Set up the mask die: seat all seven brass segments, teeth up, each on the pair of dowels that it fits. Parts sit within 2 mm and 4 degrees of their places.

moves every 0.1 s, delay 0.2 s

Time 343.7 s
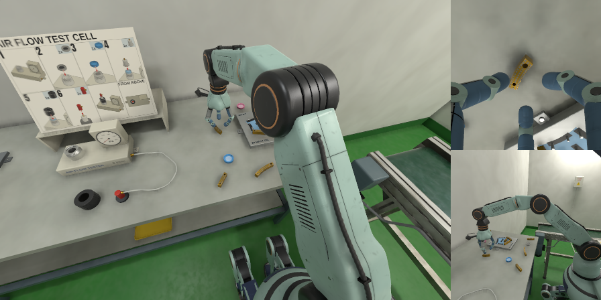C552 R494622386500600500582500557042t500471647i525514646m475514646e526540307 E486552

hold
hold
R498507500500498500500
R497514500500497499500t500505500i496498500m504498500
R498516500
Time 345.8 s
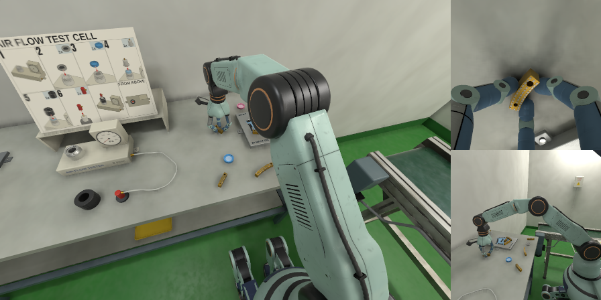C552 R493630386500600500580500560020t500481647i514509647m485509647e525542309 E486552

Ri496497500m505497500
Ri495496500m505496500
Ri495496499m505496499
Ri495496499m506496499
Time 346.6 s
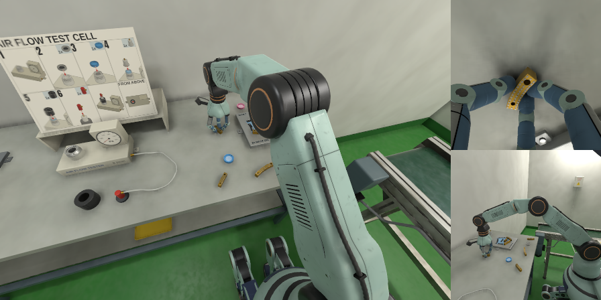C552 R493631386500600500580500560008t500479647i507504646m494504647e525542309 E486552

R500499500m516490488
R500492500500497500500
R501485500500492500500
R503480500500482500500
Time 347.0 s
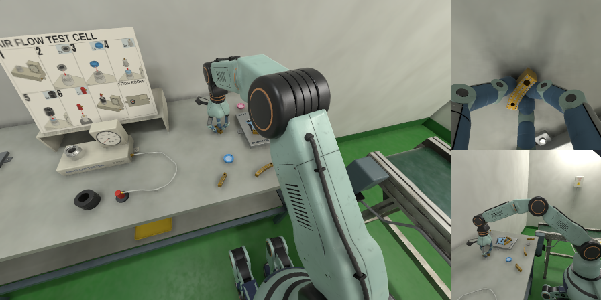C552 R493630386500600500580500561006t500480646i506504646m495504646e525542309 E486552

R506479500499472500500
R509478500500465500500
R512480500500463501500
R515482500499461500500
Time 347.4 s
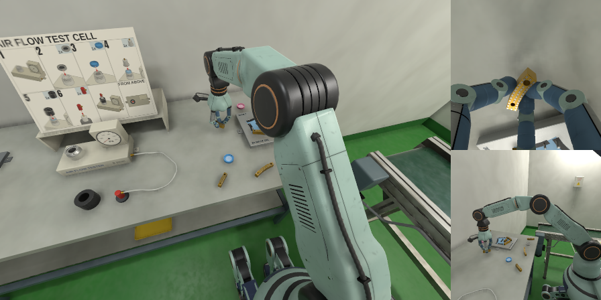C552 R495621386500600500556500583006t500480646i506504646m495504646e526540307 E486552

R516485501499461500500
R517488500500461500500
R519490500500461500500
R519491500500460500500
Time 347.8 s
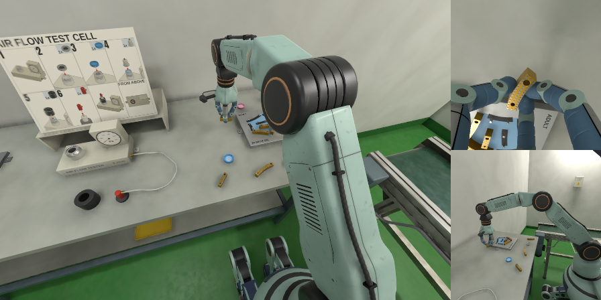C552 R502614386500600500500500600006t500480646i506504646m495504646e529536305 E486552

R519494500500461500500
R520495500500461500500
R520496500499460500500
R521498500499460500500
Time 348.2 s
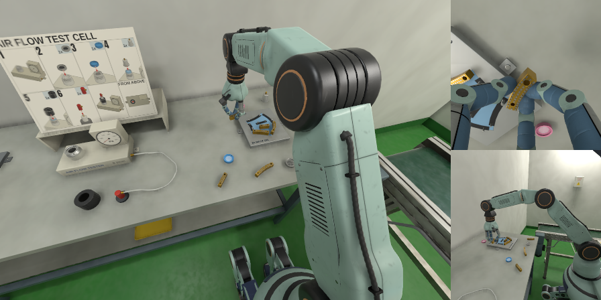C552 R510611386500600501444499583006t500480646i506504646m495504646e533533303 E486552

R521500500500461500500
R522503500500461500500
R521507500500461500500
R519512500500463500500
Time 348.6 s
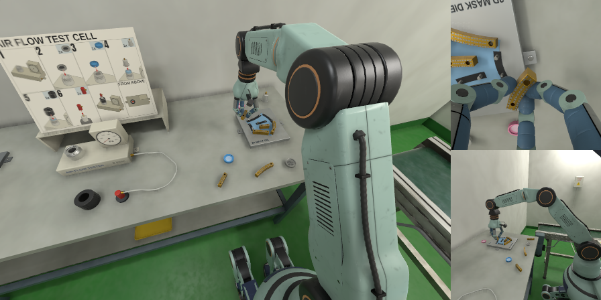C552 R520610386499600500407499536006t500480646i506504646m495504646e537531302 E486552

R516515500500468500500
R510515500501476500500
R505514500500485500500
R502507500500493499500
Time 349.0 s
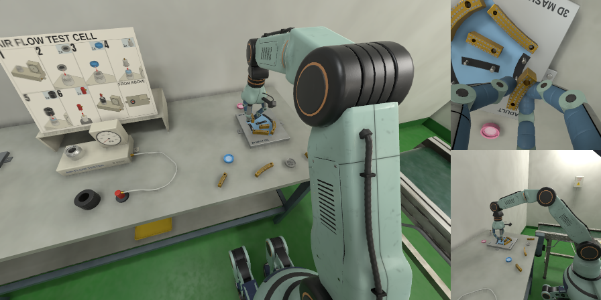C552 R527616386499600500401499485006t500480646i506504646m495504646e540531303 E486552

hold
hold
R499503499501501500500
R498507499502502499500
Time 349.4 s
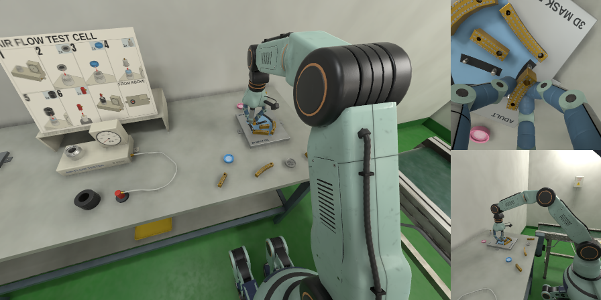C552 R528619386500600500403500475006t500480646i506504646m495504646e540531303 E486552

R498507499
R499506500501501499500
R500505500
R500504500
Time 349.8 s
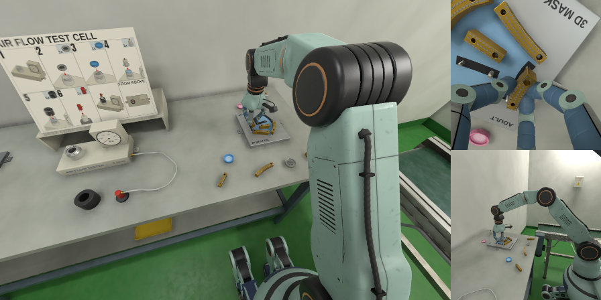C552 R528621386501600502403502477006t500480646i506504646m495504646e540531303 E486552

R500504500
R500505500
R500505500
R500506500
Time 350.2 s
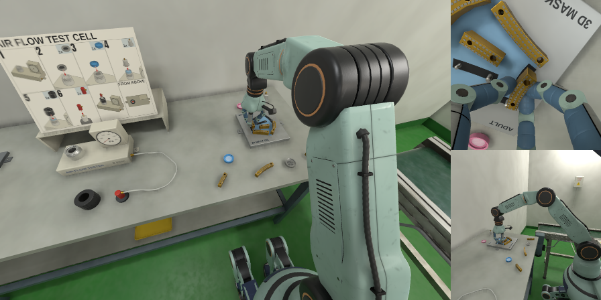C552 R528623386502600503403502478006t500480646i506504646m495504646e540531303 E486552

R500507499t500514494
R500505500
hold
R500501500
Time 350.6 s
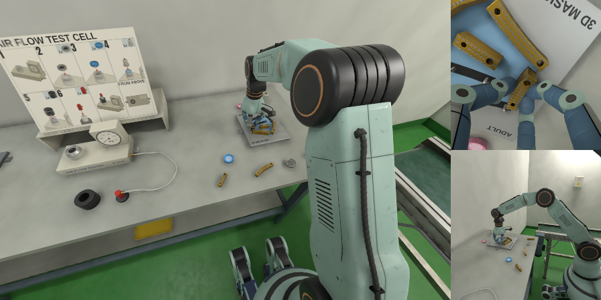C552 R528626386501600503403502478006t500480646i506504646m495504646e540532304 E486552

hold
hold
hold
Rt500510496i491495493m509494493
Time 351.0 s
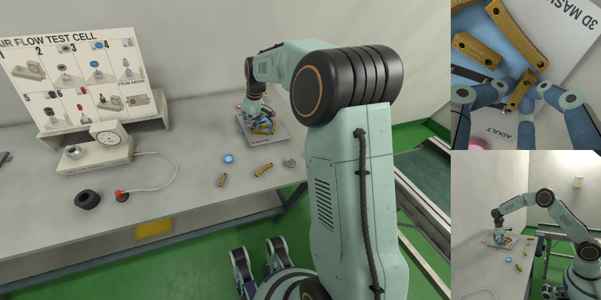C552 R527626386501600503403502478006t500480646i506504646m495504646e540532304 E486552

Rt500502499i504502499m495502499
Rt500497500i513507501m486507501
Rt500496500i514507501m486507501
Ri513506501m486506501
Ri506503501m494503501
